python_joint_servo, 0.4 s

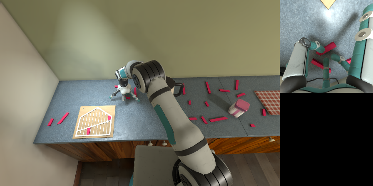R joints -32 65 71 0 43 36, 610 339 29, 0 0 -100, 100 -8 0, 27, tips 0 -21 133, 113 -37 129, 13 17 133, -13 17 133, -112 -36 130. Torso joints 868. Base. Camera 17 193 905, 58 3 -81, 6 -100 0
arm.servo_j([-0.552, 1.135, 1.246, 0.001, 0.759, 0.633])
arm.gripper.move(0.027)
arm.move_thumb(0.000, -0.021, 0.133)
arm.move_index(0.113, -0.037, 0.129)
arm.move_middle(0.013, 0.017, 0.133)
arm.move_ring(-0.013, 0.017, 0.133)
arm.move_little(-0.112, -0.036, 0.130)
torso.move(0.868)
base.move(0.000, 0.000, 0.000)

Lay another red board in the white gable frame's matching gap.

arm.servo_j([-0.547, 1.154, 1.226, 0.000, 0.760, 0.639])
arm.move_index(0.112, -0.037, 0.129)
arm.move_middle(0.012, 0.018, 0.133)
arm.move_ring(-0.013, 0.017, 0.132)
arm.move_little(-0.114, -0.037, 0.128)
